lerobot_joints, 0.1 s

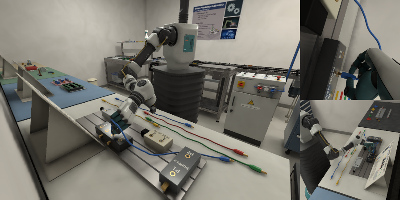R joints -10 46 96 -19 -67 18, 368 -622 73, -22 -79 -57, 96 -27 1, 1, tips 16 35 107, 18 58 109, 7 45 63, -10 43 55, -22 42 51. Torso joints 435. Base. Camera 841 -698 385, -82 43 -38, 46 89 0
{"j1.pos": -9.7, "j2.pos": 45.5, "j3.pos": 95.7, "j4.pos": -18.5, "j5.pos": -67.0, "j6.pos": 17.6, "grip.pos": 1, "thumb_x.pos": 15.6, "thumb_y.pos": 35.1, "thumb_z.pos": 107.0, "index_x.pos": 18.1, "index_y.pos": 58.1, "index_z.pos": 109.1, "middle_x.pos": 6.5, "middle_y.pos": 45.0, "middle_z.pos": 62.8, "ring_x.pos": -10.0, "ring_y.pos": 43.0, "ring_z.pos": 55.4, "little_x.pos": -21.8, "little_y.pos": 42.1, "little_z.pos": 50.9, "t1.pos": 435.1, "forward.pos": 0.0, "left.pos": 0.0, "turn_left.pos": 0.0}

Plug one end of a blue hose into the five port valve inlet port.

{"j1.pos": -9.7, "j2.pos": 45.3, "j3.pos": 95.7, "j4.pos": -18.4, "j5.pos": -66.9, "j6.pos": 17.6, "grip.pos": 0, "thumb_x.pos": 19.6, "thumb_y.pos": 55.1, "thumb_z.pos": 94.0, "index_x.pos": 22.1, "index_y.pos": 38.1, "index_z.pos": 95.1, "middle_x.pos": 6.6, "middle_y.pos": 45.0, "middle_z.pos": 62.9, "ring_x.pos": -10.1, "ring_y.pos": 43.1, "ring_z.pos": 55.1, "little_x.pos": -21.4, "little_y.pos": 42.1, "little_z.pos": 51.2, "t1.pos": 435.0, "forward.pos": 0.0, "left.pos": 0.0, "turn_left.pos": 0.0}
